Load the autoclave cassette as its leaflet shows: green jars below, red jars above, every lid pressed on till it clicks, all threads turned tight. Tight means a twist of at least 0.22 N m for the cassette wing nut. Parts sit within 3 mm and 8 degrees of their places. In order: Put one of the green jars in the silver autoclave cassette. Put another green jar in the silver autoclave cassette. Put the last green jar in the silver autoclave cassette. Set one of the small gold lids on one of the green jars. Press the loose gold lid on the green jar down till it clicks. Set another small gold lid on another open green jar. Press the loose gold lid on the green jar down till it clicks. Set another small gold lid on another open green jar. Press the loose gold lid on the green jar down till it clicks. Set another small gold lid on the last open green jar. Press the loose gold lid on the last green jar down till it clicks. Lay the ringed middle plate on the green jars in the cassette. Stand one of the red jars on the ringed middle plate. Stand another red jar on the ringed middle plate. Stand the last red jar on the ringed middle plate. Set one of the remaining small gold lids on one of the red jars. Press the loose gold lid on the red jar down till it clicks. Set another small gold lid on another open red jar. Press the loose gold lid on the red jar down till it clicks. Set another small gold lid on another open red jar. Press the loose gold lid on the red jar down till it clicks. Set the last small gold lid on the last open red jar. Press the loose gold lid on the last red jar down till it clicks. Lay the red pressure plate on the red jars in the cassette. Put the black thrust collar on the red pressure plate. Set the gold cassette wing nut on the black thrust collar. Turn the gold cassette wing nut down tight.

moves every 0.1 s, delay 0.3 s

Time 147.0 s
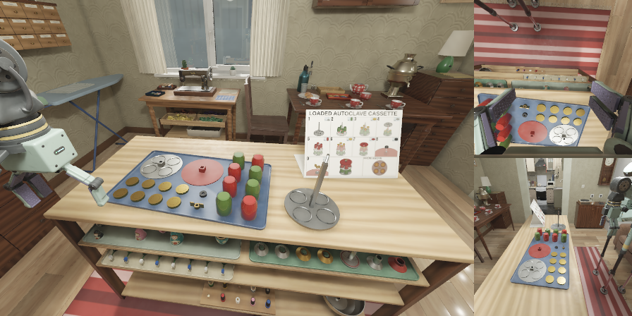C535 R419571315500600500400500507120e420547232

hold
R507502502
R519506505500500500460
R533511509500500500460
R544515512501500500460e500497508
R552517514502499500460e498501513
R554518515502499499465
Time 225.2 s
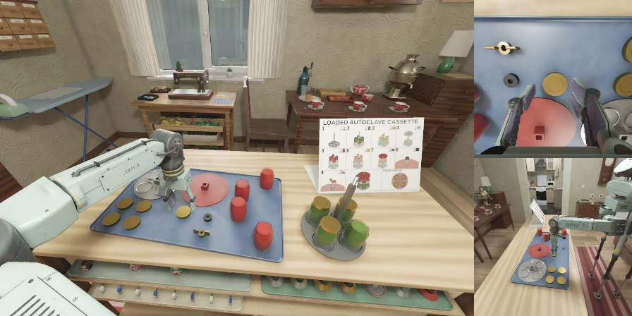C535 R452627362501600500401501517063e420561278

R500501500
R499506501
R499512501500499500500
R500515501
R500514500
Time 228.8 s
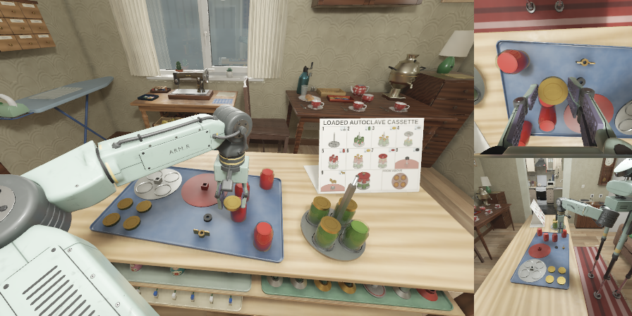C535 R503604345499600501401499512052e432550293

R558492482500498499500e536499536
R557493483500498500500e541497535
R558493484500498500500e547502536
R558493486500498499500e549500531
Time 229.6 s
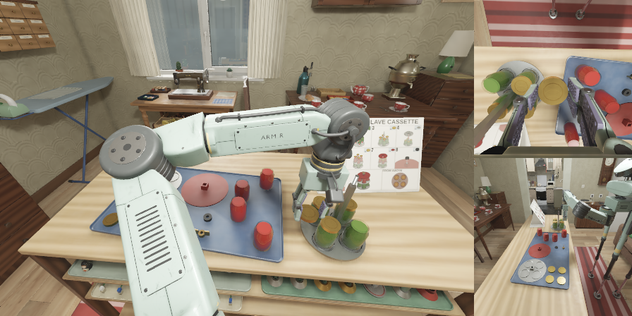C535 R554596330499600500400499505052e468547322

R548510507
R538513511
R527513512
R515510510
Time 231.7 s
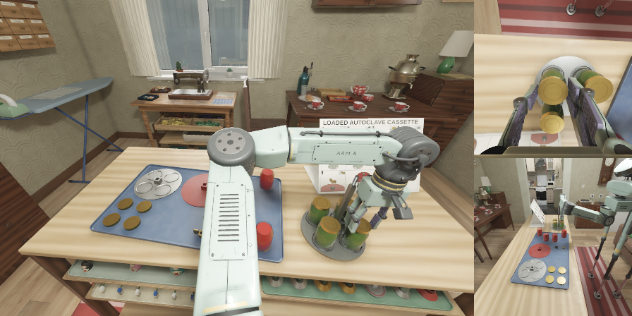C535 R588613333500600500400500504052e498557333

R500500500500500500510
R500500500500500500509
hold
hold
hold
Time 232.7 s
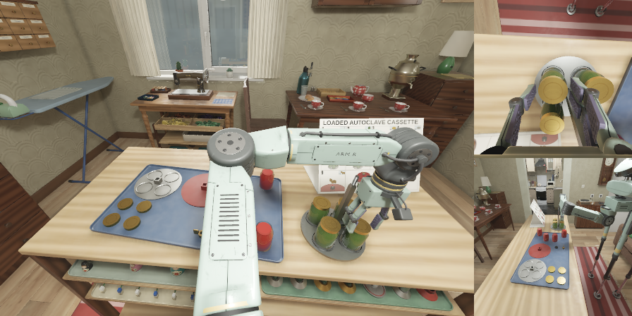C535 R588613333500600500400500504061e498557332

R500495500
hold
hold
R500500500500500500469
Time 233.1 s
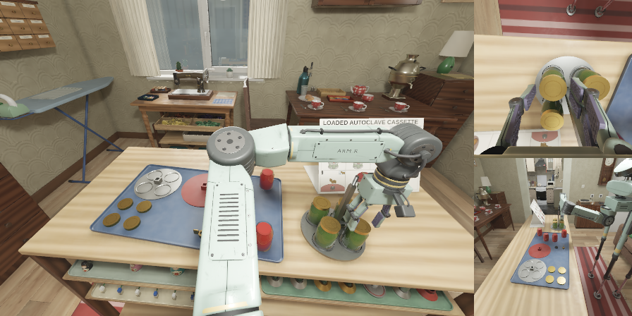C535 R588610333500600500400500504061e498556332

hold
hold
hold
hold
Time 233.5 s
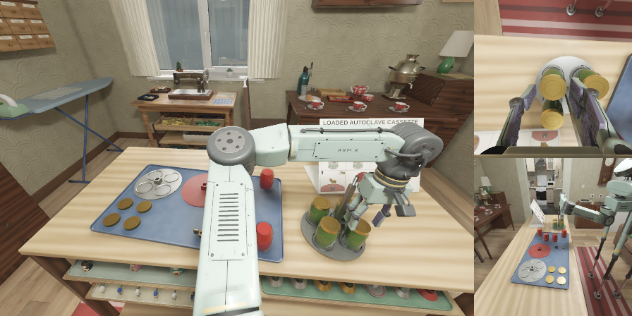C535 R588610333500600500400500504055e498556332

hold
hold
hold
R500504501
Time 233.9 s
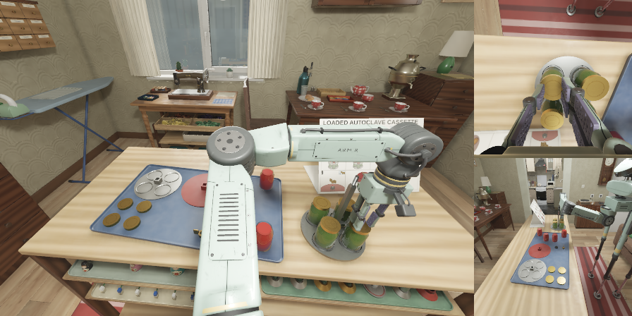C535 R588610333500600500400500504030e498556332

R501508501
R501510501
R501511500
R501516501
R501519501
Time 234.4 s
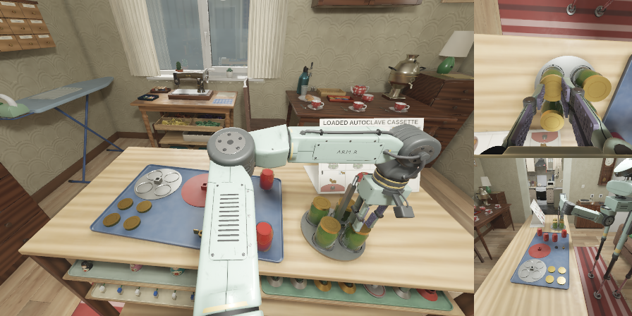C535 R589611334500600500400500504030e498557333

R501519501
hold
hold
R500505500e498498499
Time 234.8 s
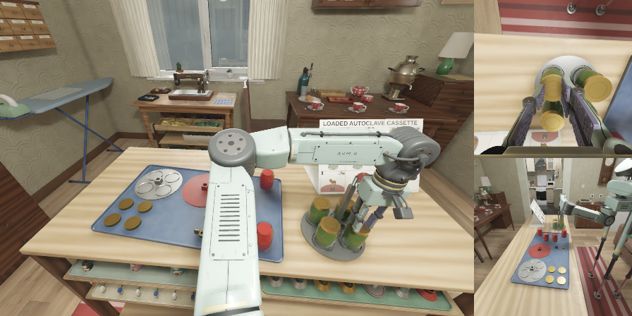C535 R589612334500600501400500504031e499557333

R498490499
R495471495
R489457492500500500507
R479464490501500500500e481480491
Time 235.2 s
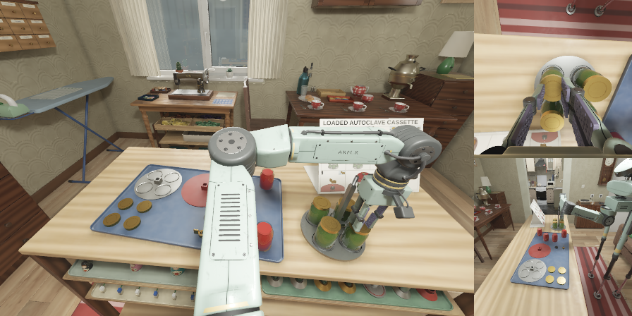C535 R588610333500600500400500504030e498555332

R468476492
R455484498501500500500
R446490506502501500500
R442497513503501500500e445503485
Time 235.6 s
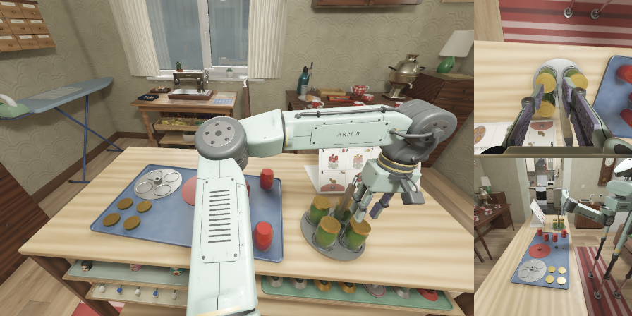C535 R579595330500600501400500504037e490548329

R441501518504501501500e445505481
R440504520505502501500e447511479
R441506522505502500500e449516477
R442507524505501500500e452517475
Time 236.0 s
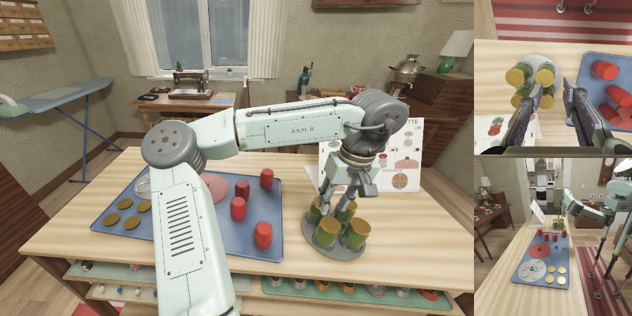C535 R555593335501600506400501505037e466550322

R443508525505501501500e455518473
R442510526506502501500e457520470
R443511526506502500500e462521469
R443511526506501500500e465522468
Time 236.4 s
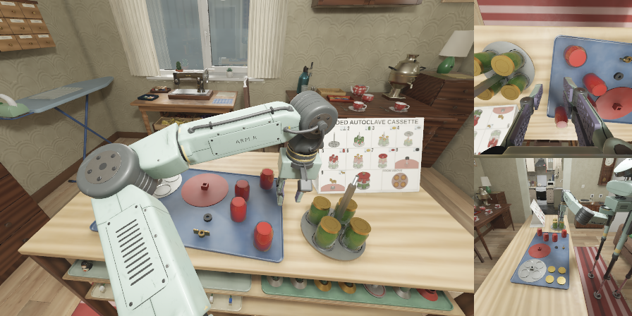C535 R530596345502599514400501507037e445557311

R443512526507501500500e469522467
R444512527507502500500e473523468
R443513528507502500500e477523469
R444513527506501500500e481523472
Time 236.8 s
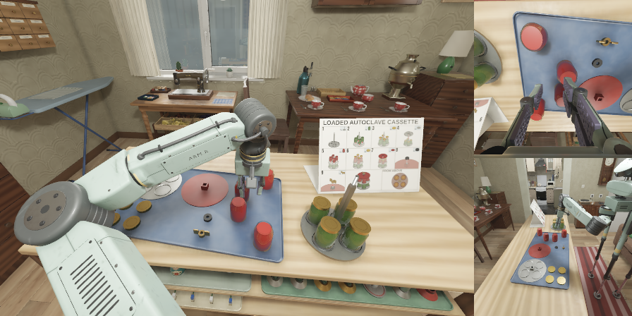C535 R505601356503597523401501510037e429567297

R444513527506501500500e483522472
R444514527507501500500e487520475
R444514527507501500500e490521479
R445513527506501500500e492517483
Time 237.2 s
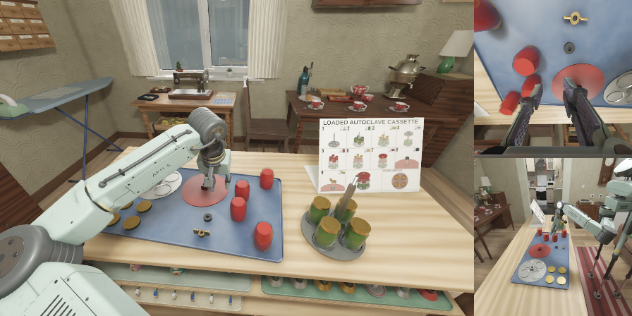C535 R480606368505595532401501513037e420577284

R444514527506501499500e495517486
R445515527505501499500e498516493
R444515527505501500500e499514495
R445515527505501500500e501513501
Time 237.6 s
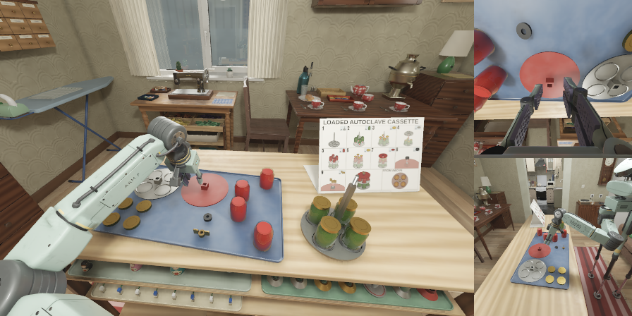C535 R456612379507592540401501515037e417585277

R445514527505501500500e502509504
R448513525
R453512522
R463510518
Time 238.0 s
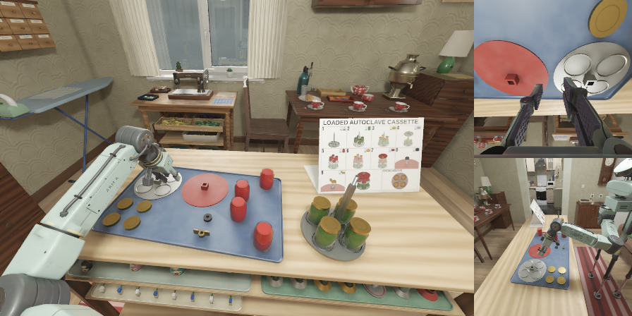C535 R431619390508589545401501517037e417591276

R477506513
R489503507
hold
hold
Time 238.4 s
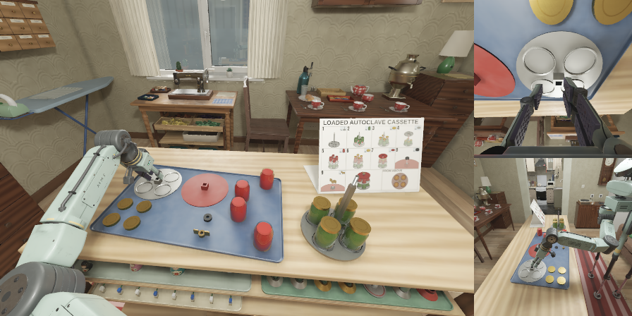C535 R415623397509588546401501517037e420592282

hold
R501506502
R501513505
R502515507e502503503
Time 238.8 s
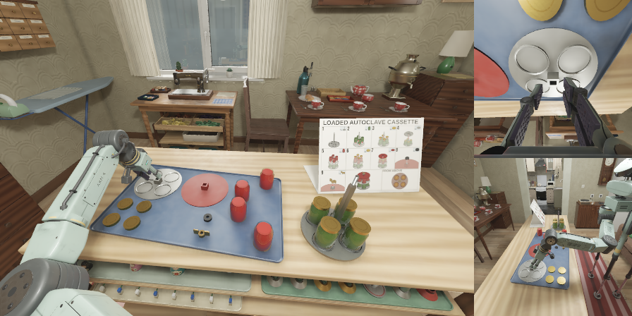C535 R414623398508588546401500517037e420592283

R502513507
R501509505
R501506503
R500503502
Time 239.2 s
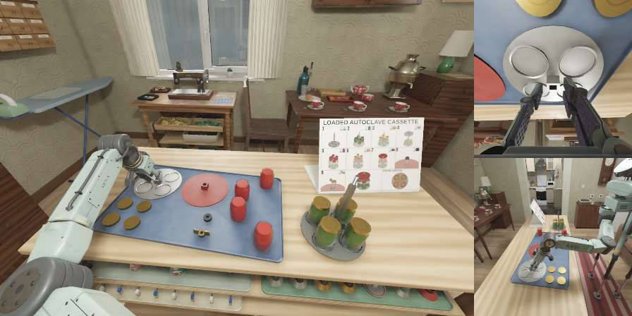C535 R415629400508588546401500517037e421593284

hold
hold
R500500500500500500463
hold
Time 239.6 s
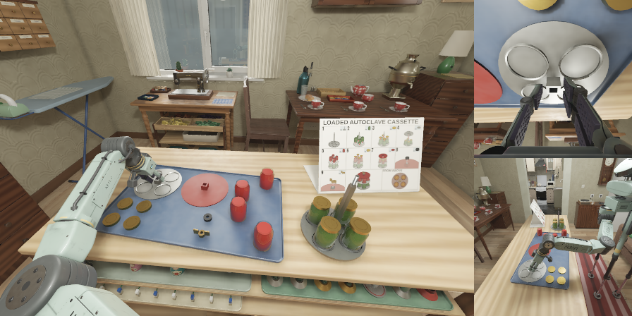C535 R415630401508588546401500517037e421594285

hold
hold
hold
hold
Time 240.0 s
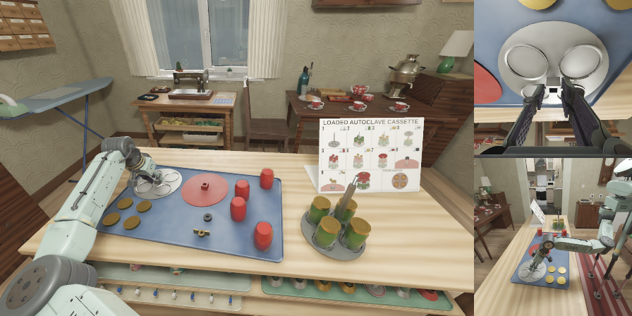C535 R415630401508588546401500517025e421594285

hold
hold
R500486499
R501471499
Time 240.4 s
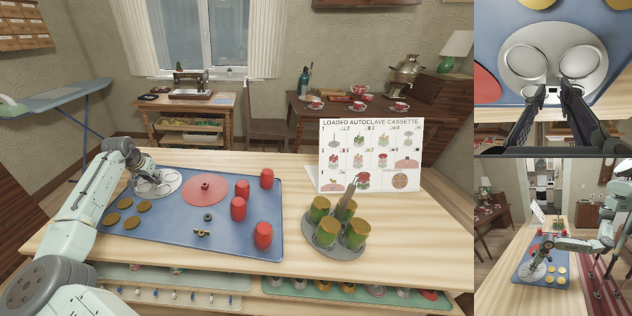C535 R415630401508588546401500517025e421594285

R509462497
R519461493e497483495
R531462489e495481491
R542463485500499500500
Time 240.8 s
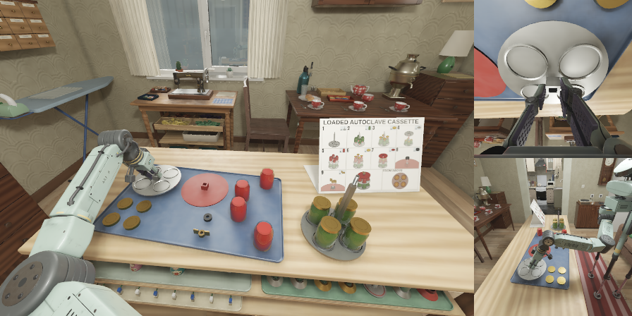C535 R417621401508588546401500517025e421590285

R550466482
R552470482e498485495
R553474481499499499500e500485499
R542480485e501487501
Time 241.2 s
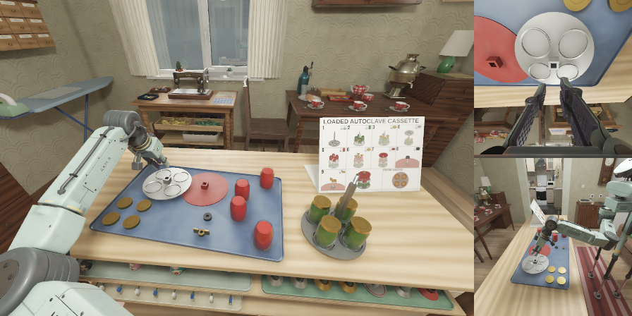C535 R433604395506588547401499515020e419582282

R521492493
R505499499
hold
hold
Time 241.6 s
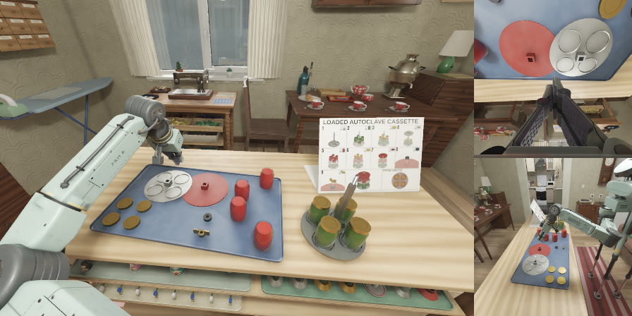C535 R450596389506588547401499514000e419577282

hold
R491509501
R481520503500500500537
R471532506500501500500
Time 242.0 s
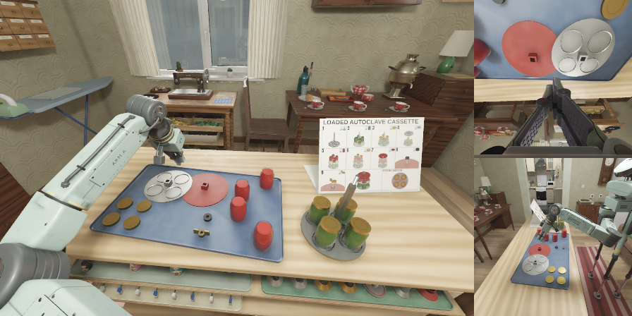C535 R450597389507588546401500515000e419578282

R466538507e497523492
R464540506500501500500e497520491
R467537505501501500500
R476527504501501500500
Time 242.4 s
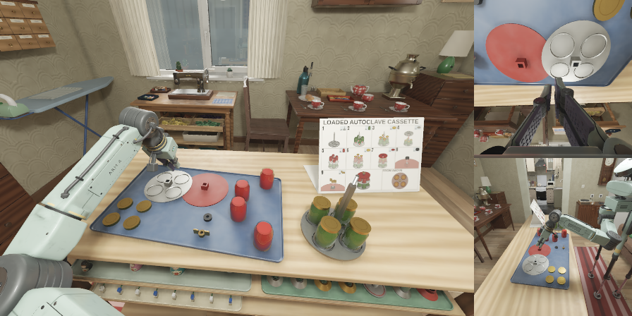C535 R439609391507589546401500516013e418585279

R484517503
R492509501
R497503500
hold
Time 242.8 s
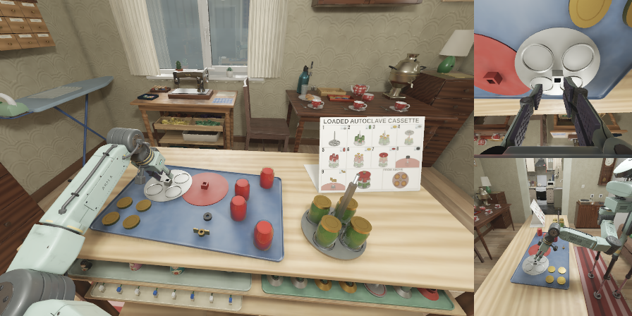C535 R428620393509588546401500517037e418591278

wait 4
R500500501
hold
hold
hold
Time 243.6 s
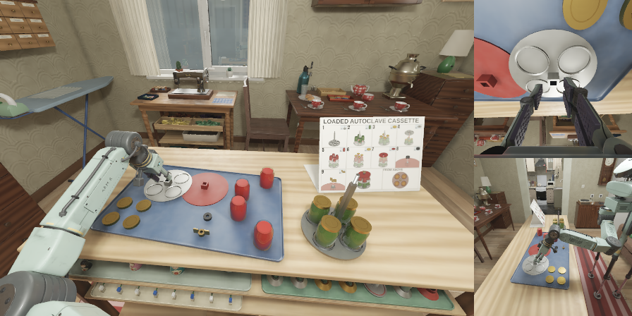C535 R427621393508588547401500517037e418592278

R500507503
R501514506
R501516507
R501513507
